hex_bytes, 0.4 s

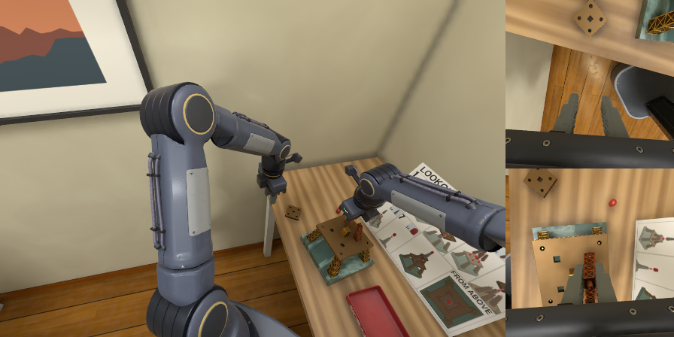R 307 606 393, 7 97 21, 92 -15 36, 14. L 59 619 481, 0 100 0, 37 0 -93, 30. Base. Camera 800, 0 71 71, 100 0 0

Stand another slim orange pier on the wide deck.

7E97E887E800800800FFE800800800800800800BB0800800800
